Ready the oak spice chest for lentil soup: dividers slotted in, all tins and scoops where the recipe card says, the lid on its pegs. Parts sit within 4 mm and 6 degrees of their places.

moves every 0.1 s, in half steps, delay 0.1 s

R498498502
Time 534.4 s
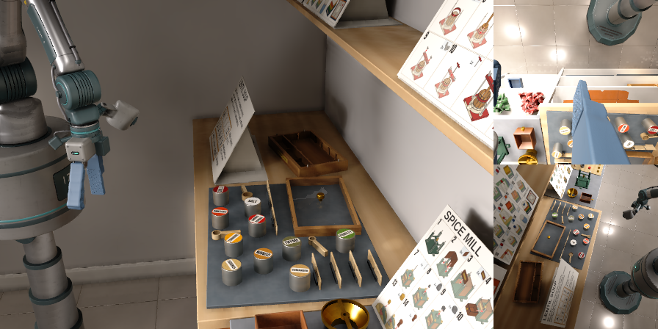C525 R408641523500600500519500598090e365505570

E509508
E533530
E567560
E601591
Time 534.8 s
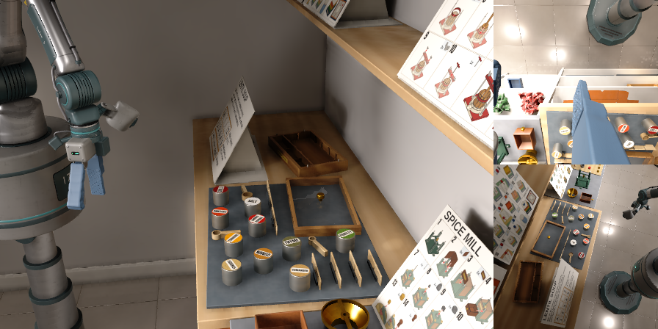C525 R408641523500600500519500598090e365505570

E625612
E635621
E627614
E604594
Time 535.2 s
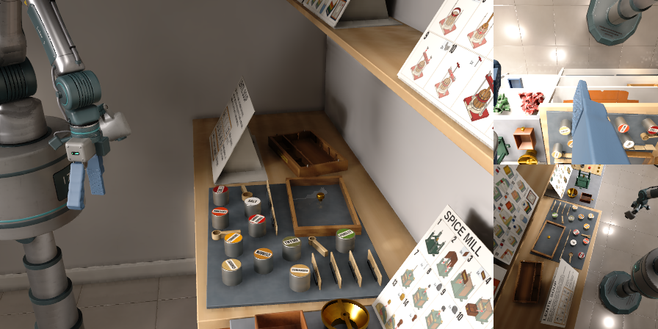C525 R408641523500600500519500598090e365505570

E569562
hold
hold
hold
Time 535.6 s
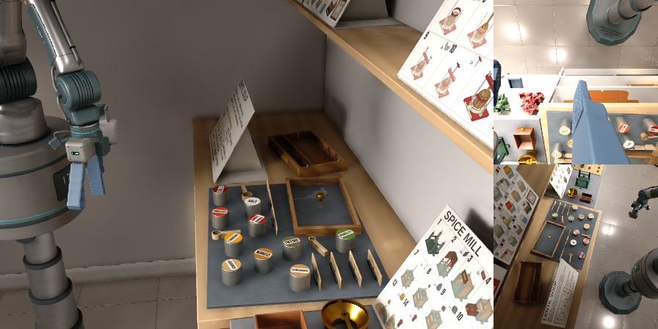C525 R408641523500600500519500598090e365505570

hold
hold
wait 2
B505502503
B515505510
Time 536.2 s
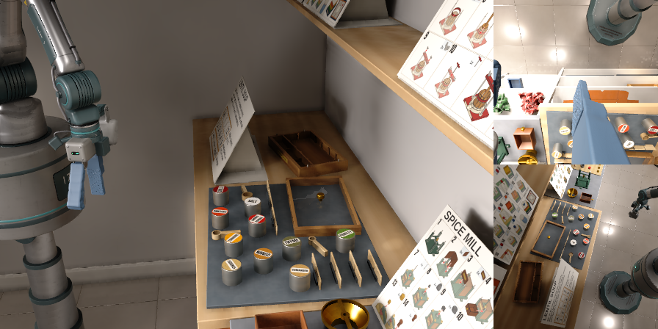C525 R408641523500600500519500598090e365505570

B527510519
B539515527
B549519534
B557522539
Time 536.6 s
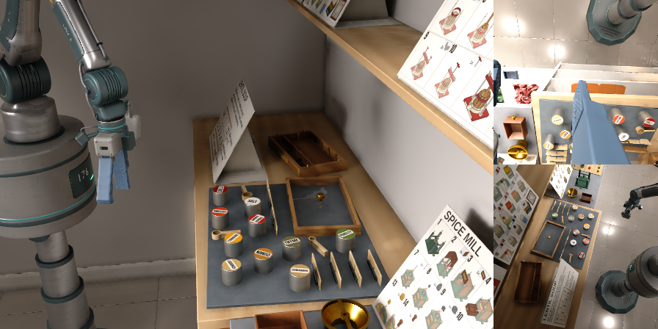C525 R425641531500600500513500599090e377505574

B561524542
B563525544
B562524543
B558522540
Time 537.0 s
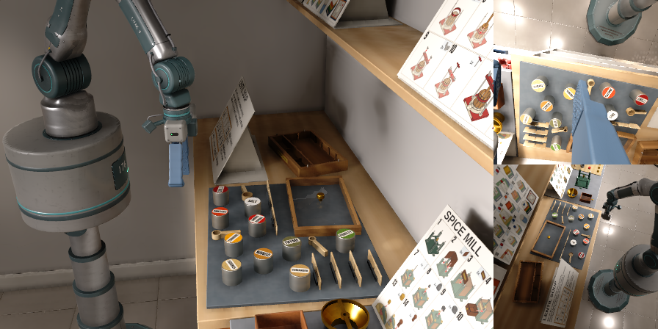C525 R461642549500600500501500600090e406505585

B552520536
B543516530
B532512522
B519507513
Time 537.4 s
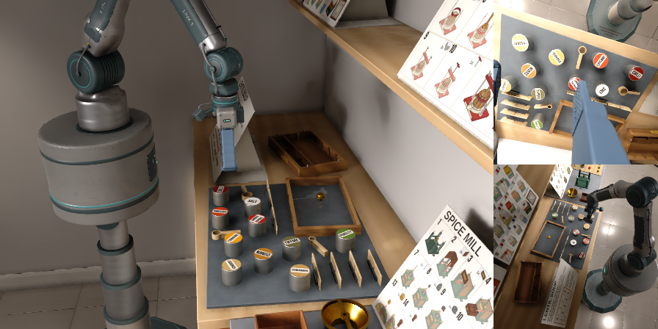C525 R487642567500600500492500600090e431505599

hold
hold
hold
hold
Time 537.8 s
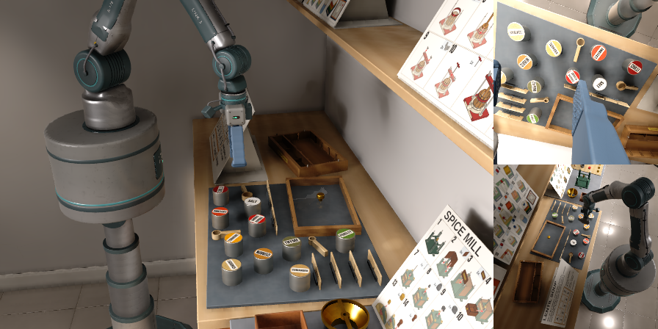C525 R490641569500600500490500600090e436504602

hold
hold
hold
hold
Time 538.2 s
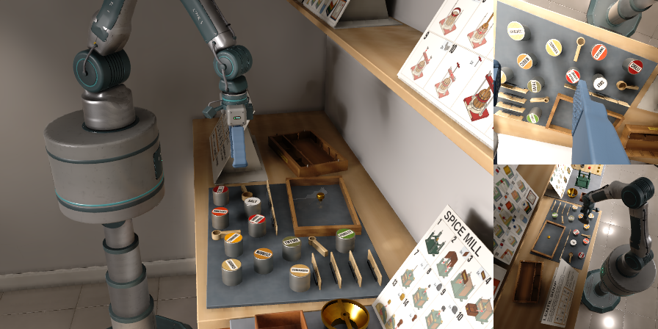C525 R490641570500600500490500600090e436505602

R507514507500516500500
R519532514500534500460
R531554522500554500460
R536566528500566500460
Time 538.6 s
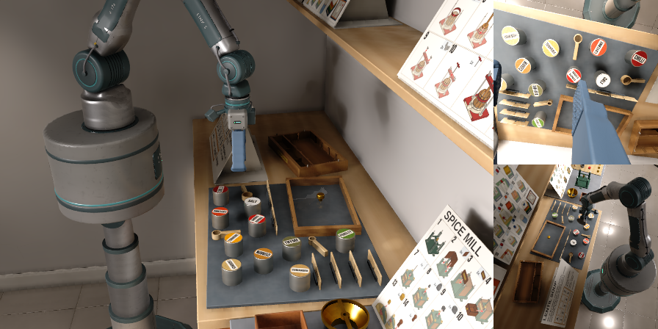C525 R493646571500600500506500600084e439507601

R540574530500574500460
R542576529498576499466
R541576529499578498500
R542576529499578498500
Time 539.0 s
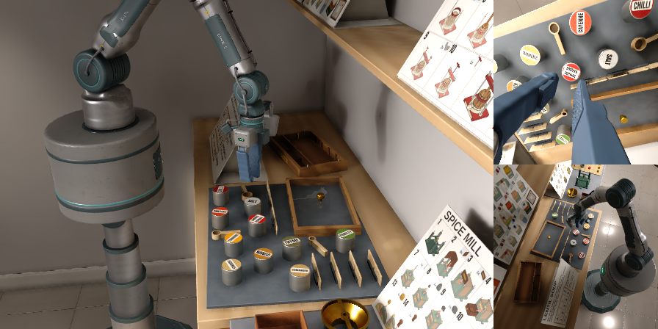C525 R502662576499600500555501584016e452516599

R543576530499578498500
R543576531499576499500
R541572528500576497500
R537568528499570497500
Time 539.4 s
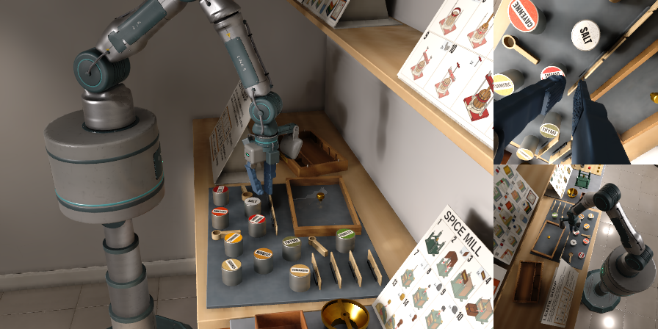C525 R511678582499600500590501543016e465529600

R530554522499556497500
R521538516500540498500
R509516508500522498500
hold
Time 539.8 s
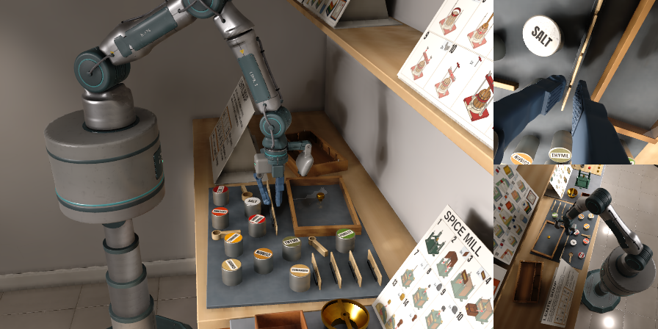C525 R517689586499600500600501506016e474540601

hold
hold
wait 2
R498496502
R498494504
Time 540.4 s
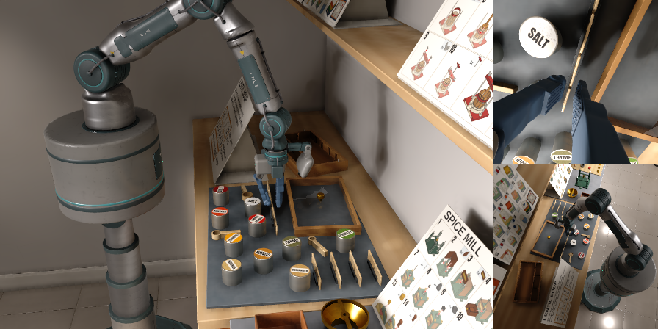C525 R517689586500600500600500506016e474540601

hold
hold
hold
R494504502
R492510502500502500500
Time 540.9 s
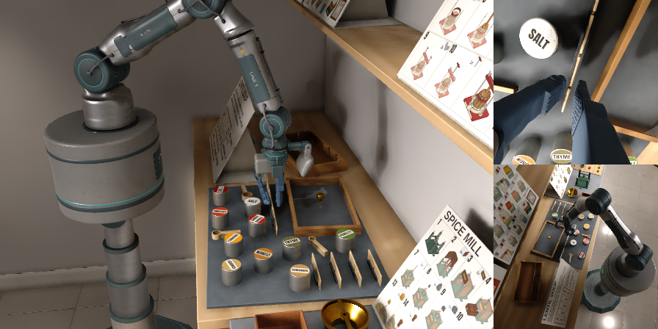C525 R517688586500600500600500506016e474540601

R492514503
R496516502
R498524502
R498534502
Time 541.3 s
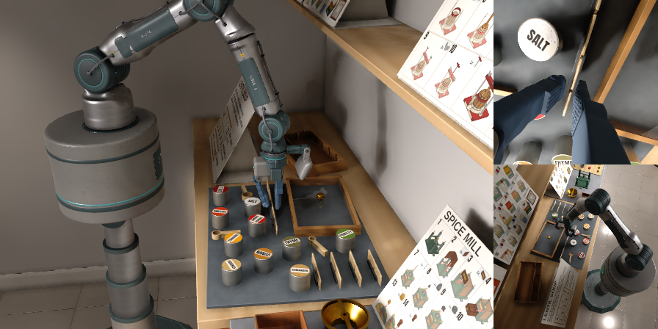C525 R516691587500600500600500505016e475542600

R496536502
R494534502
R494524502
R494514502
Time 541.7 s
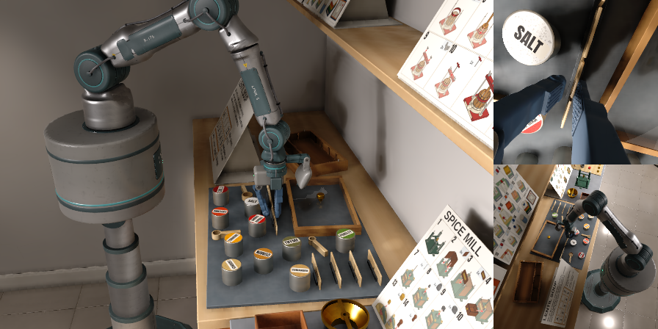C525 R516699587500600500600500505016e478548599

R496504502
hold
R496498502500500500484
R496498502
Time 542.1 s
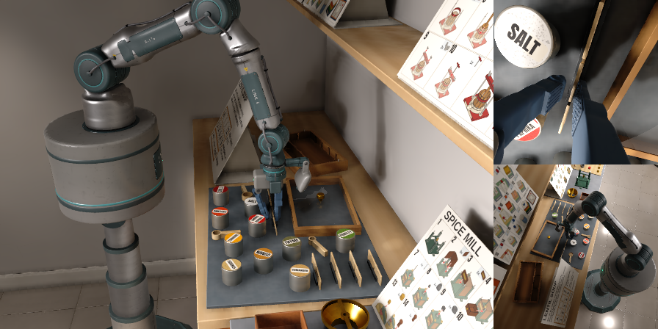C525 R516701587500600500600500506016e478549599

hold
hold
hold
hold
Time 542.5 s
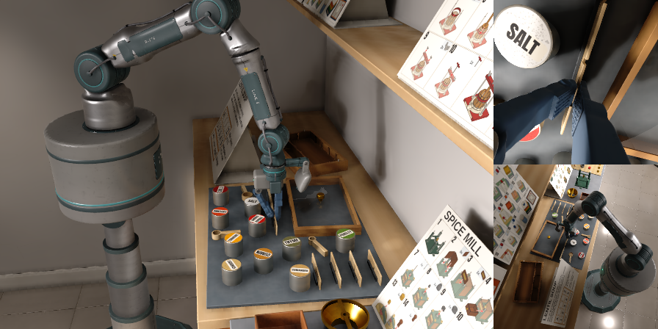C525 R516701587500600500600500505002e478549599

R496470504
R499442512500502500500
R514418541500506500500
R531418572498510500500
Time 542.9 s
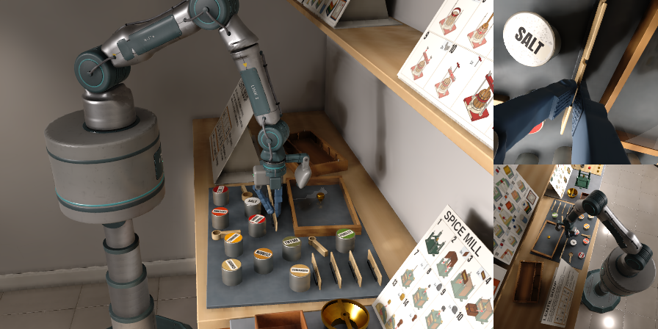C525 R516696587500600500600500505001e476545600

R547444602498514500500
R552476617500518498500
R556496623502518498500
R556498623502516496500
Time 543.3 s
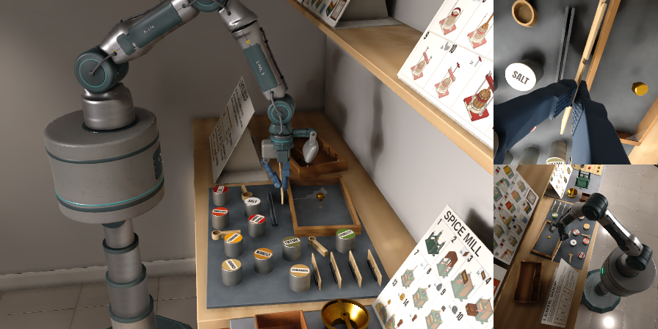C525 R524685605501600499600499495001e476538614

R556498626502512496500
R556498627502506496500
R557498626501498496500
R555500624501490496500
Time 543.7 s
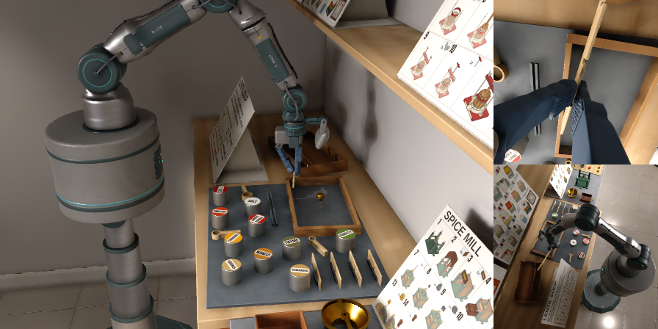C525 R536685631503600499599497486001e479542630

R556500624501482496500
R556502625502474496500
R557502624502468496500
R557502623502466496500
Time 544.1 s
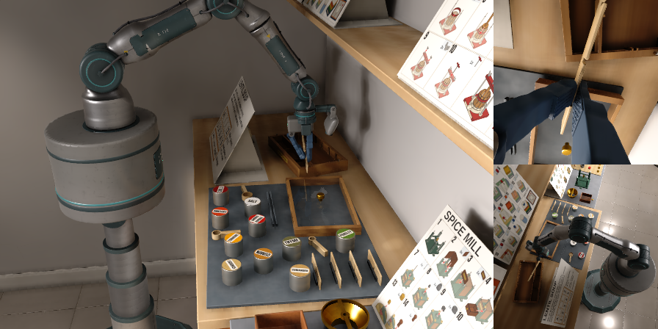C525 R548685656504600499600496498001e482549645

R556500620502464496500
R551500613502466496500
R540500590503472496500
R528500559503482497500
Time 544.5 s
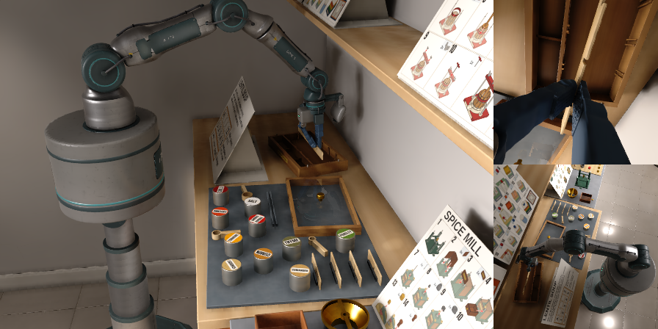C525 R559686681506600500597494522001e484562658

R513498528503490497500
R504496507502496499500
hold
hold
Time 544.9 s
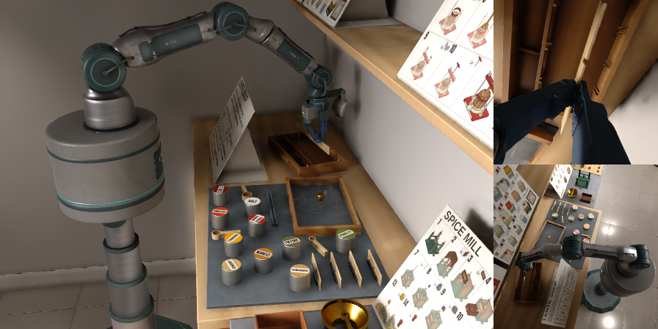C525 R563686690507600502595493531001e484567662

R497498497
hold
R497502497498500499500
R497512497496500501500
R497522497495500503500
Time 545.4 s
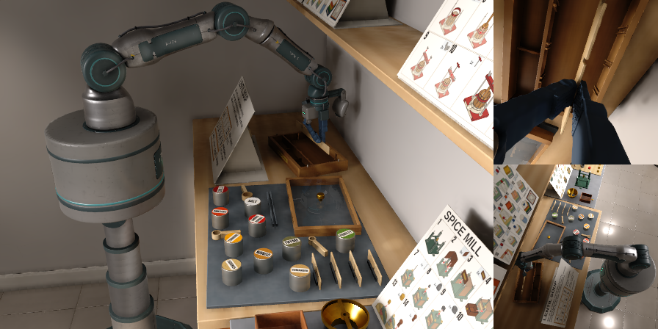C525 R563686690507600502595493531001e484568662

R497524497
R496518499
R496510499501500498500
R498504499
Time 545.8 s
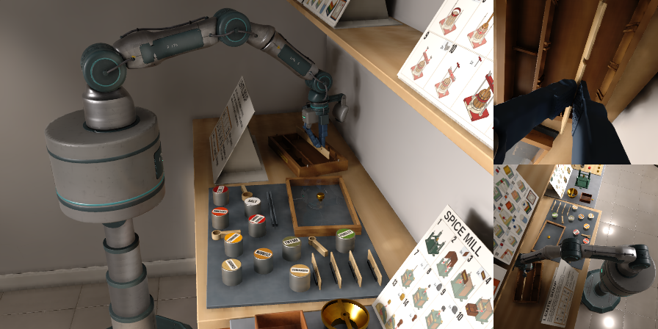C525 R563692689506600499595495531001e485573663

R497502501
R497504501
R496508501500500500500
R496510501502502501500
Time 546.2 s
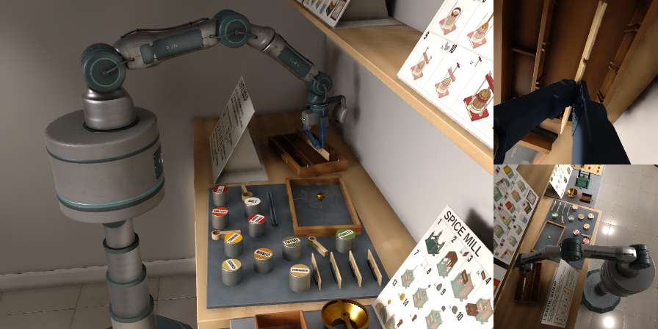C525 R563693689506600500595494531001e485574663

R496510501
R496508501
R497508501498498499500
R497510501
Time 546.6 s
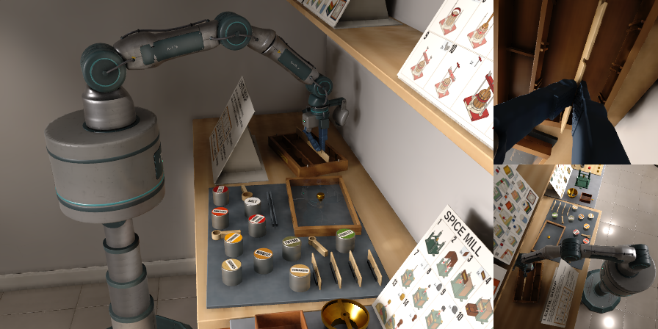C525 R563695689506600502595494530001e485575662

R496514501500500500500
R495516503
R495518503500502500500
R495518503
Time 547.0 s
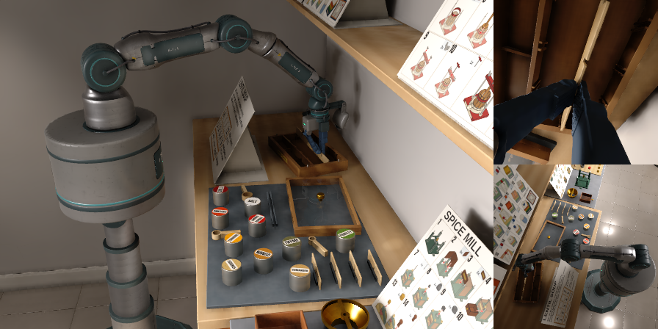C525 R563698689505600502595494531001e486578662

R495514503
hold
hold
R495486503
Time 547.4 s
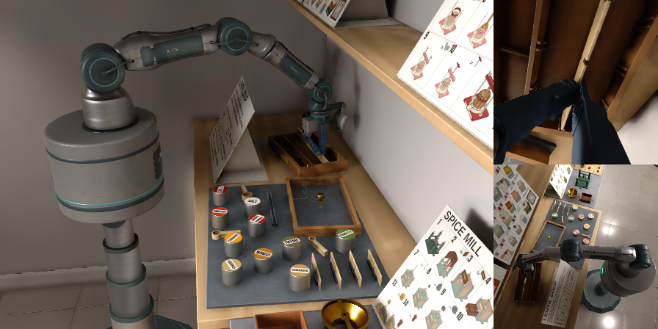C525 R563699689506600502595494531001e486579662

R495456503
R497434503
R494432498
R495458496
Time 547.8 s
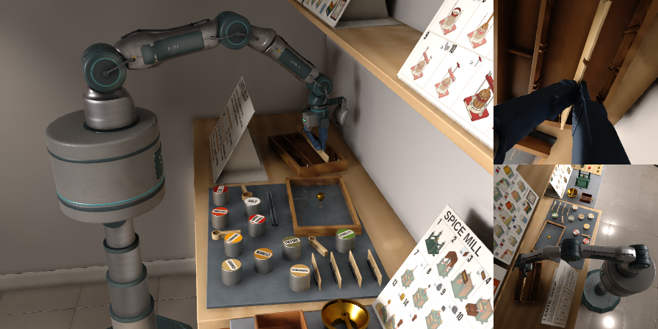C525 R563692690506600501595494530000e485573663

R497482497
hold
hold
hold
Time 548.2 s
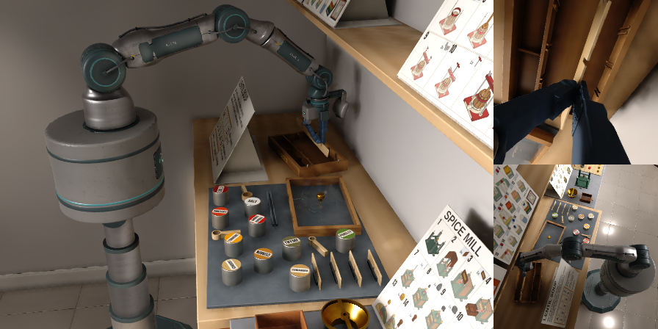C525 R563687690505600501595495530000e484569662

hold
R497496495
R495496494
hold
R497496497
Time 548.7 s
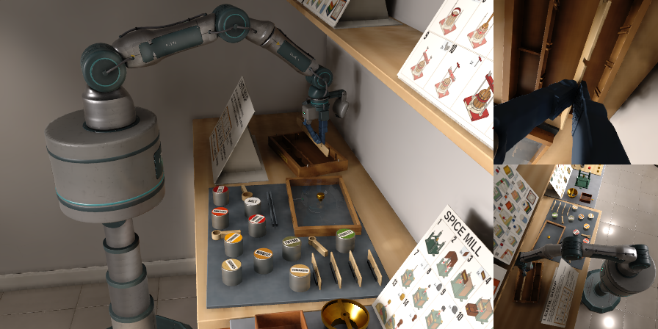C525 R563687690505600501595494530000e484569662

hold
hold
R499498496496500494500
R499500496489498488500
R499500496486498485500
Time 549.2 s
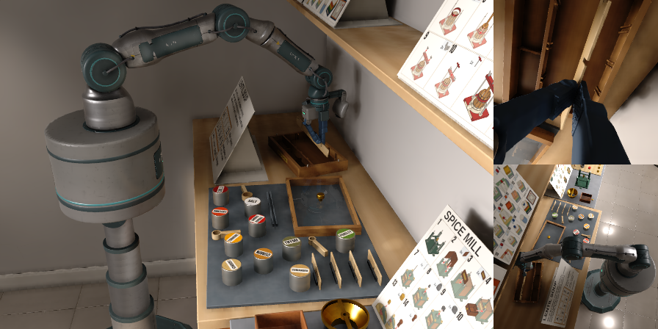C525 R563687689506600500595494530000e484569662

R499500496485498487500
R502500494490500491500
R501504498
R499510497
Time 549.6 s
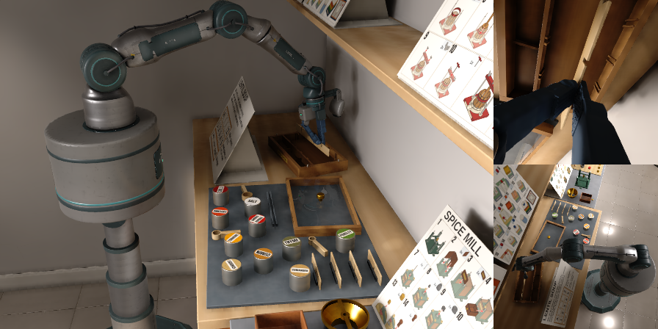C525 R564688689515598492594488532000e482567666

R497516497
R497514497
R497510497
R498504499
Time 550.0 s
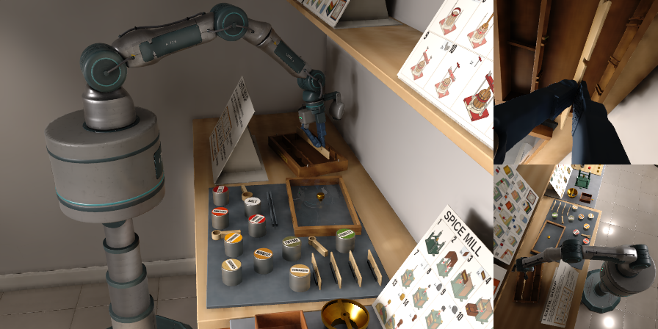C525 R564691689516598491594488532000e483569666

R496502501
R496504501502500501500
R496508499
R497510497502502501500
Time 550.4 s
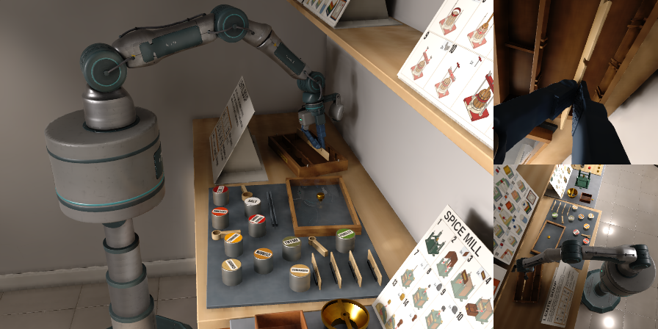C525 R563693689515598492594488532000e483570666

R497508497502502501500
R499506497502498501500
R499506497502496501500
R499508497
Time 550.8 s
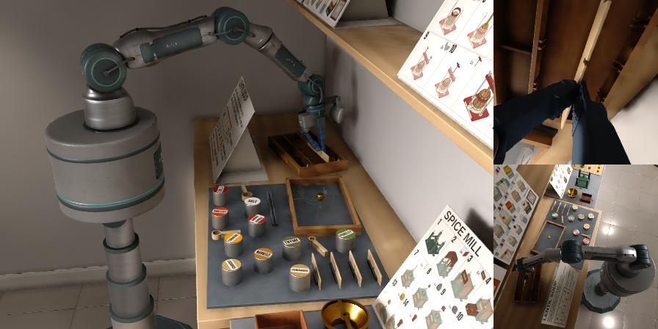C525 R564695689515599493594488532000e484572666

R497512497500500500500
R496516499
R496518499
R496514499
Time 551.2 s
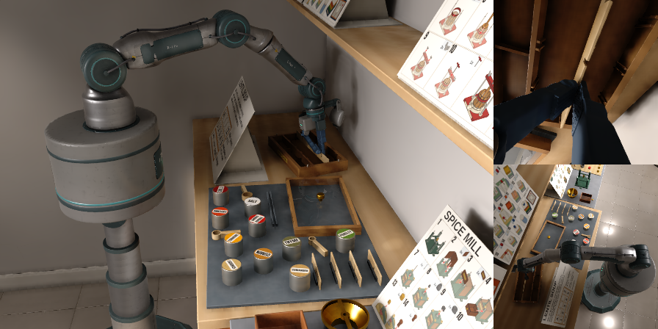C525 R564698689514599493594488532000e484574666

R496508499
hold
hold
R497500497498500499500
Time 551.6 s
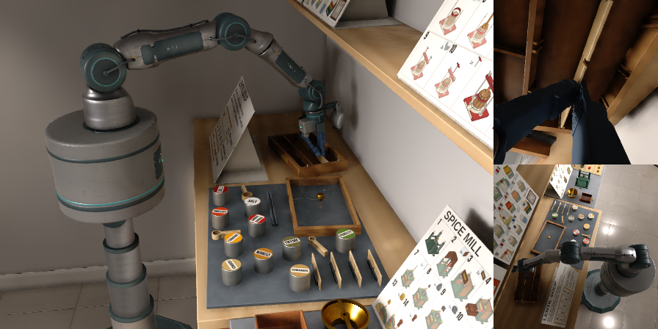C525 R564700689515599493594488532000e484576666

R497500497494500498500
hold
hold
hold
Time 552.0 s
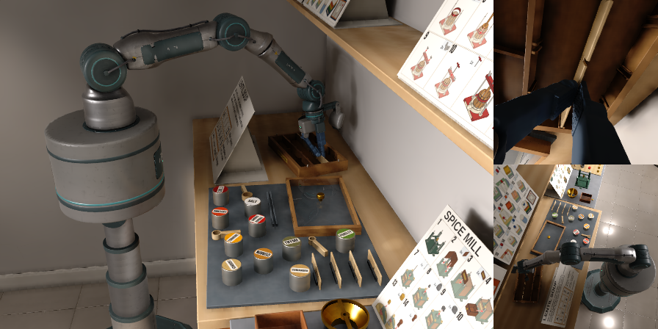C525 R564700689516598491594488532000e484577667

R497498497500500500510
R497498497500500500508
hold
hold
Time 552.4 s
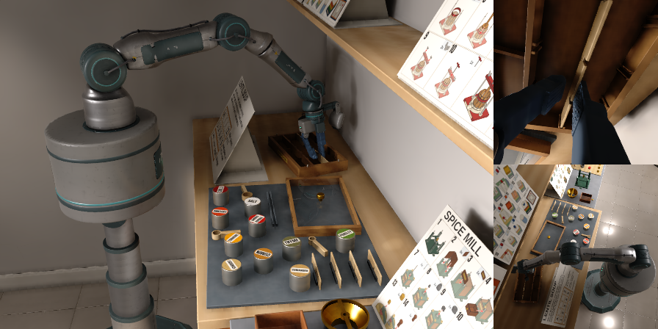C525 R564700689516598491594488532014e484577667

hold
hold
R498470493
R499444483
R501426452501504503500
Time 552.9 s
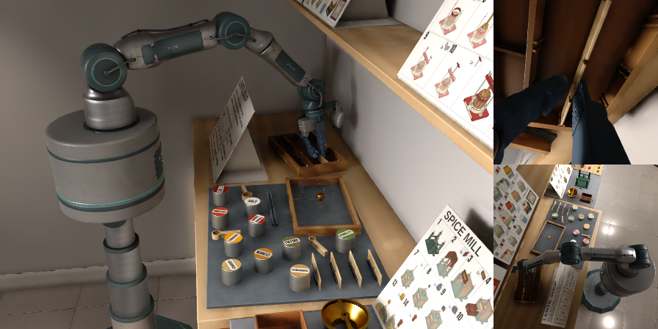C525 R564697689516598490594488532014e484576667

R498436415504508506503
R497460384505510506503
R495486369504512507503
R492500365504512507500
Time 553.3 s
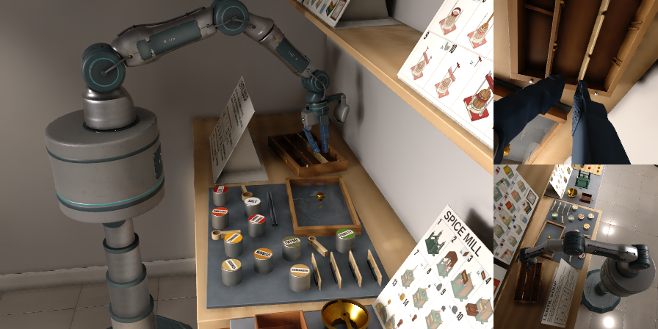C525 R564687671513599492596490527017e484563657

R493500366504512507500
R492498367504512507500
R491500367505512507500
R493502366505512507500
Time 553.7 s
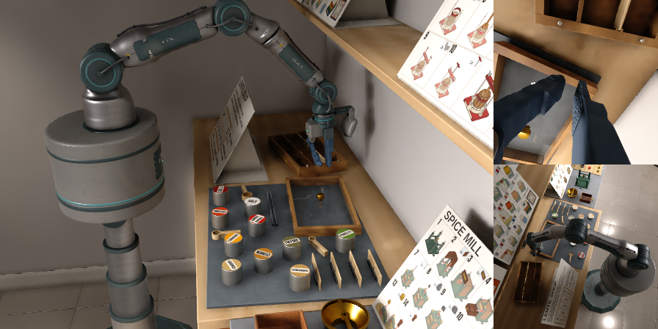C525 R563688643507600495598494518017e487560641

R492500367505512507500
R493500372505512507500
R493500378503512504500
R494500405504510504500
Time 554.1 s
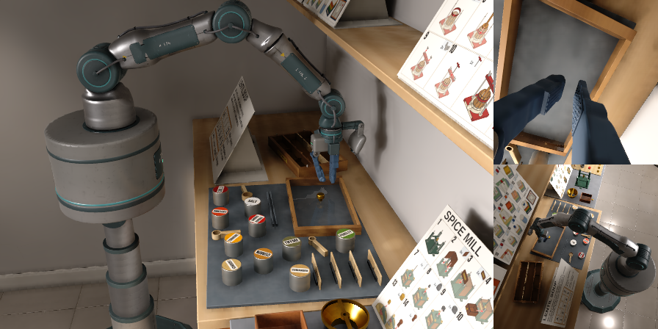C525 R562688617501600499600499510017e488561624

R493498435502506502500
R496498470
hold
hold
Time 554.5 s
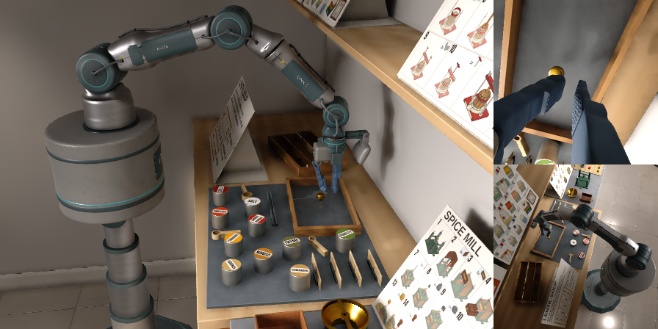C525 R561689604500600500600500506017e487563615

hold
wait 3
R498498504
hold
R498498504
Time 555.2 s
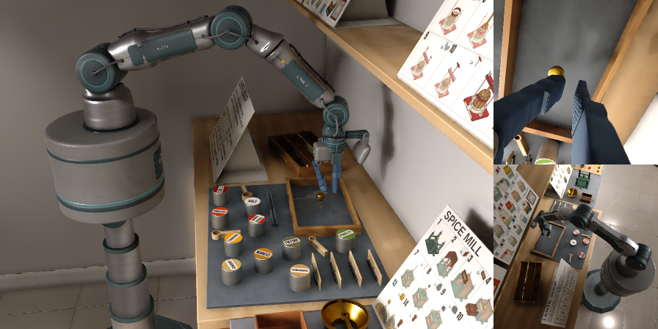C525 R561689605500600500600500506017e488563615

hold
hold
B500498500
B500490500
B500478500
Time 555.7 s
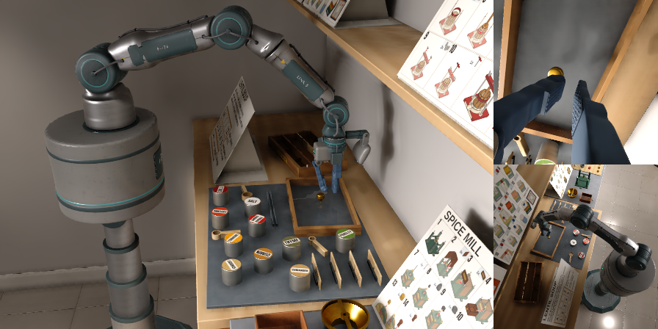C525 R561689605500600500600500506017e488563615

B499465500
B499454500
B498445500
B498438500
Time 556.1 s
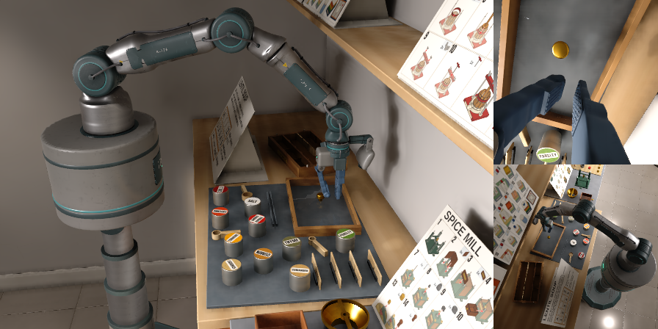C525 R562689593500600499600500506017e489563602

B498433500
B499430500
B499430500
B498433499
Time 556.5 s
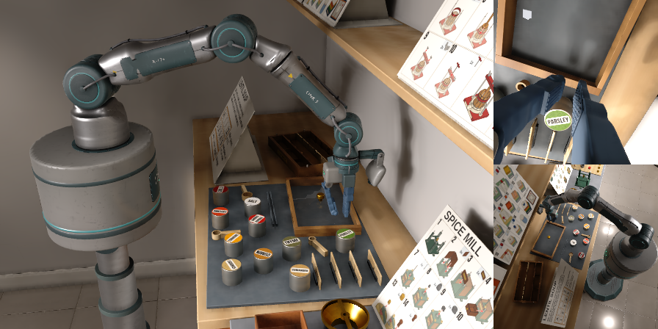C525 R564689566500600500600500506017e490563576

B498439499
B498446500
B499455500
B499466500
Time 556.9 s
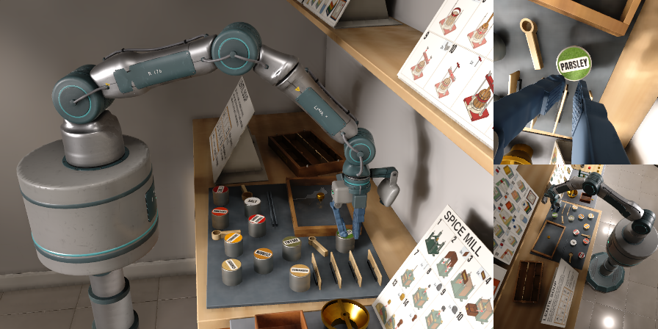C525 R566689540500600500600500506017e492563551

B500479500
hold
hold
hold
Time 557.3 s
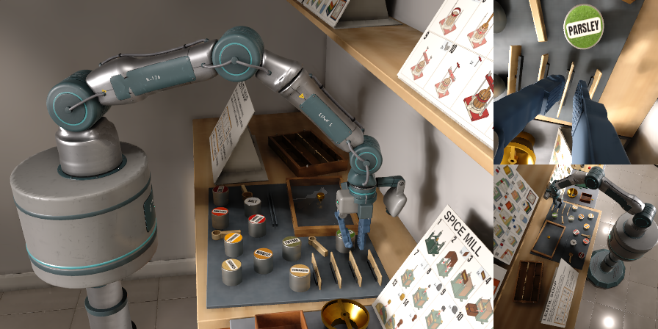C525 R567689530500600500600500506017e493563541

hold
hold
hold
hold
